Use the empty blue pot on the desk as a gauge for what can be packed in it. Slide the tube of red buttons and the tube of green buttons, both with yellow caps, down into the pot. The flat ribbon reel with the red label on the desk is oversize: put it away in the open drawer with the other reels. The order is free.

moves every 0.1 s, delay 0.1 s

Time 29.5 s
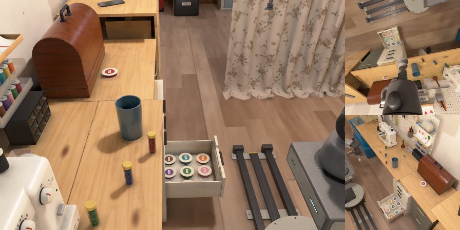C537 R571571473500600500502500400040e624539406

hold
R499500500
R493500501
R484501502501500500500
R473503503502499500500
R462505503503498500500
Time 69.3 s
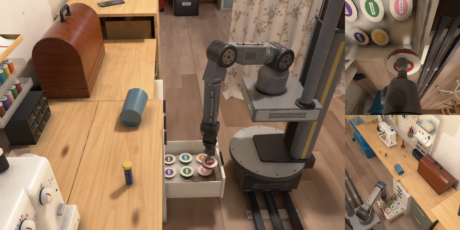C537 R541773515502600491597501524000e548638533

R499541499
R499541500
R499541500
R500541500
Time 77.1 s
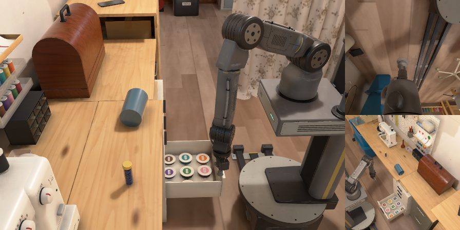C537 R543721445502600491597500525040e552587469

hold
hold
hold
R498491506498503498500
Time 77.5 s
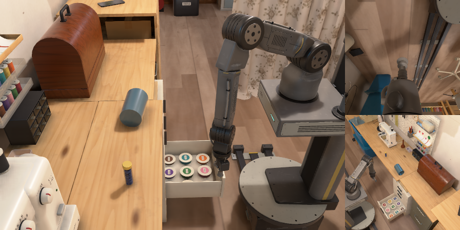C537 R543721445502600490597500525040e552587469

R496481512496506495500
R494473518494509493500
R494467522493511491500
R493463525493513490500
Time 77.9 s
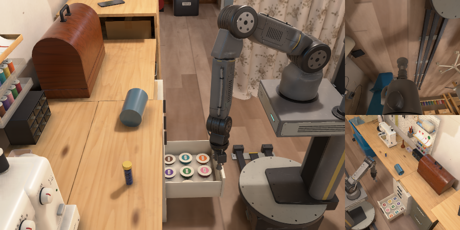C537 R542714449507599485598495517040e549583485

R492463526492513489500
R492463525492513489500
R492462525492513489500
R492462525491513489500
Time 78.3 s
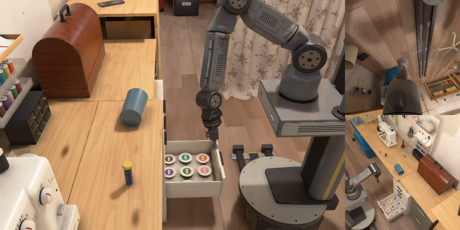C537 R538697460518594471598481498040e552577516

R492463526491513489500
R492463525492513489500
R492463524492513489500
R492466523492513489500
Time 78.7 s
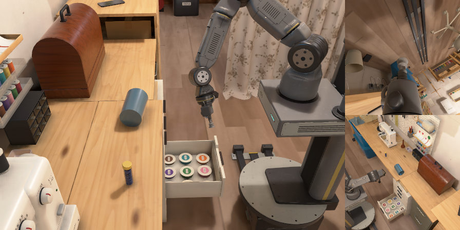C537 R535680472525586456592464482040e563574537

R492469522492513489500
R490471522491513489500
R489473521491513489500
R488476520492513490500
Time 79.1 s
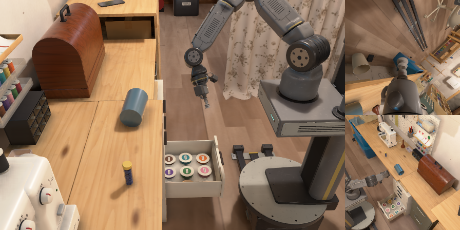C537 R531666482528576441580448470040e573572548

R487478520492513490500
R484479521492513489500
R480480523492513489500
R475483525492513490500
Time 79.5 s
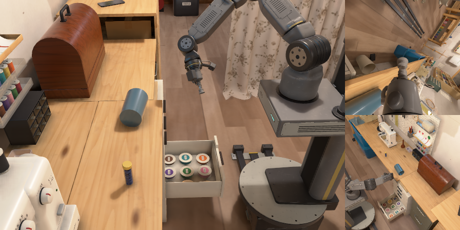C537 R525655491525564427563432463040e579573554

R470486527492513490500
R466492526492513489500
R464498525492513490500
R462504523492513490500
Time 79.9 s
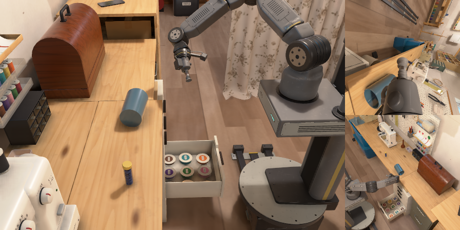C537 R512649503519550416543419461040e577580558

R461507520492513490500
R464508517492513490500
R470508514492513490500
R474507511492513491500
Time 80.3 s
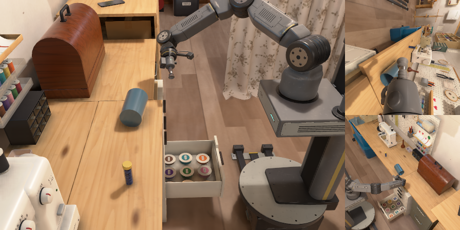C537 R495651512508538408522409465040e569593559

R475507509493512491500
R470509508495509493500
R463512506497506496500
R460514501498504498500
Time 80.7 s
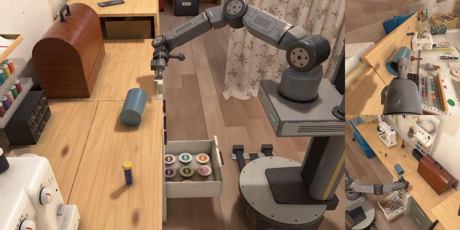C537 R482655517497528404504404472040e563604557

R461515497498504498500
R468514495498504498500
R477510495499503498500
R488505497
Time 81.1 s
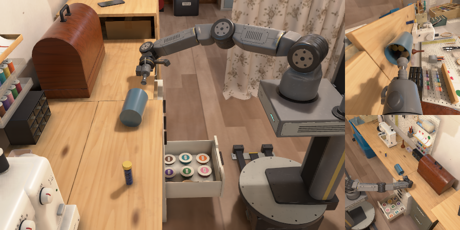C537 R466661516492525403499403475040e551622544

R496502498
hold
hold
hold
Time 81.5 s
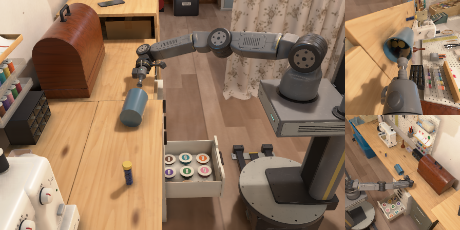C537 R463662515491525403497403476040e548627539

hold
R500500501
R500499502
hold
hold
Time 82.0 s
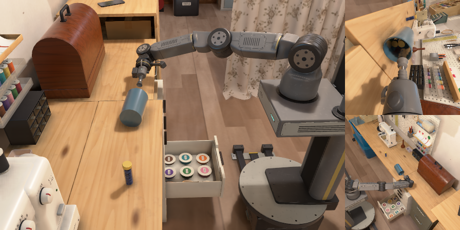C537 R463662516491525403497403475040e548627539

hold
R498502490500499500500
R496504479
R496506473
R497506472
